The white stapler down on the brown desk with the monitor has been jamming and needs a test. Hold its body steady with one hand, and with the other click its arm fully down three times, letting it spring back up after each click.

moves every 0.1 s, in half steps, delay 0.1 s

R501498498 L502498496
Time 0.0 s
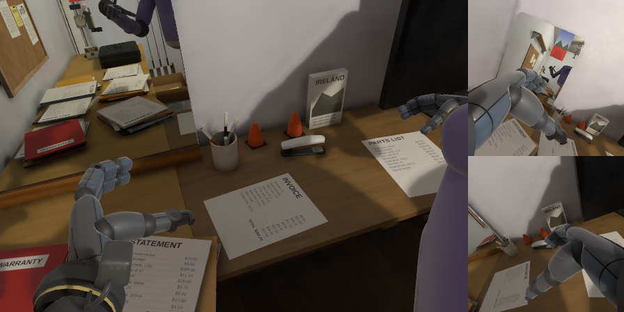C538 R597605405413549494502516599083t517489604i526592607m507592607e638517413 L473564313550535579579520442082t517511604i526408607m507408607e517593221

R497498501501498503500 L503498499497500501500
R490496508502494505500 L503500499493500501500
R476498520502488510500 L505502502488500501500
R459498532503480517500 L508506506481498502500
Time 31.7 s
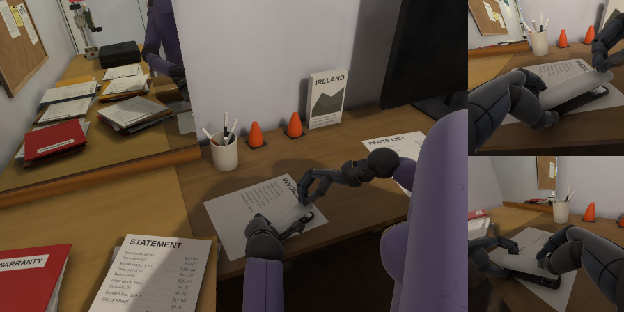C538 R536653391442570460442499582000t517535606i526543606m507543606e641637358 L513664376541584535558505419027t518483605i526441606m507441606e506620268

R501540494
R499532493
L502506496
Ri500501501
Rt501504498m500503502
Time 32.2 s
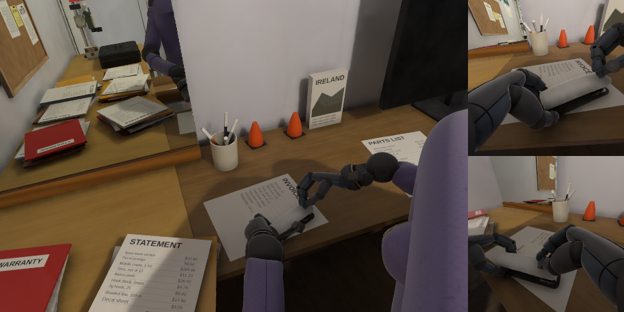C538 R536655392440570460442497582000t517534606i526540604m507540604e641636357 L513664376541584535558505419027t518483605i526441606m507441606e506620268

R501526492
R502512490
R502496490
R501478492i500501501
R501470492
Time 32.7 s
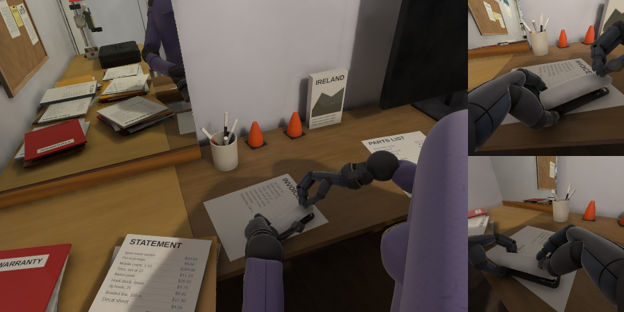C538 R536654392442570460442499582000t517534605i526542605m507542605e641637358 L513664376541584535558505419027t518484605i526441606m507441606e506620268

R502476496t500503499
R501484498
R501500498
R501518498
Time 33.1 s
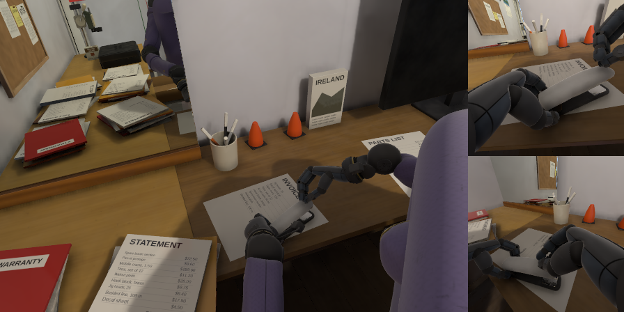C538 R536649391442571459442500581000t517535605i526543606m507543606e640637359 L513665377541584535558505419027t518484605i526441606m507441606e506620268

R501532498
R501542498
R500546496
R499544493t501503499
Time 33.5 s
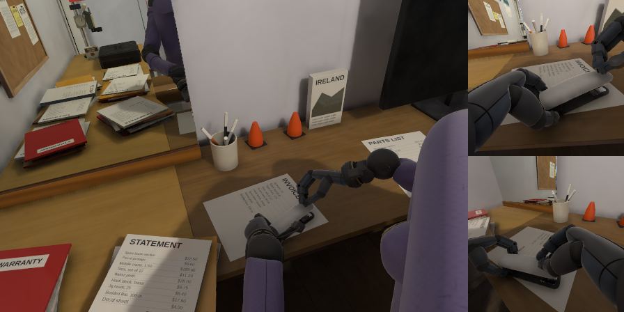C538 R536654392441570460442499582000t517534605i526542605m507542605e641636358 L513664376541585535558505419027t518484605i526441606m507441606e506620268

R500538491
R502534490
R502516490i500503502m500504503
R502496490
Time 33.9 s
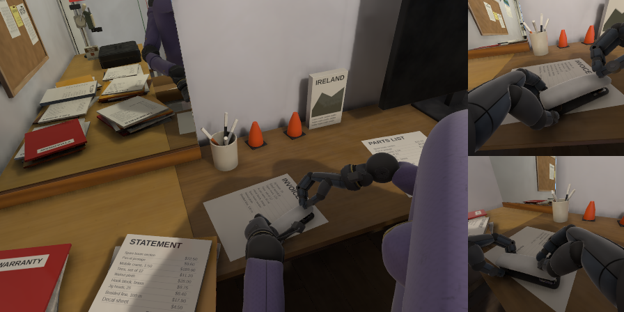C538 R535655392440570460442497582000t517533605i526540603m507540603e641636357 L513664376541584535558505419027t518483605i526441606m507441606e506620268

R500478491
R501470492
R502476495
R502484496
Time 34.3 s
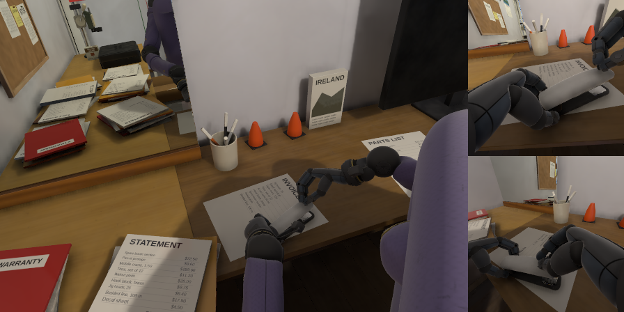C538 R536651391442571459442499581000t517534605i526543605m507543605e641637358 L513665376541584535558505419027t518484605i526441606m507441606e506620268

R501500498
R500518500
R501532498
R501542498
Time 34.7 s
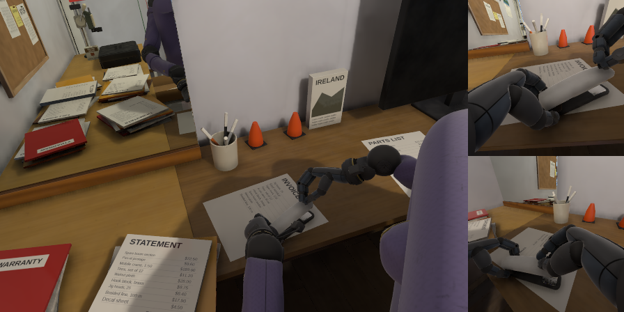C538 R536651391442570459442499582000t517534605i526543606m507543606e641636358 L513665376541584535558505419027t518484605i526441606m507441606e506620268

R500546496
R499544493
R500538491t500503499
R502534490i500503502
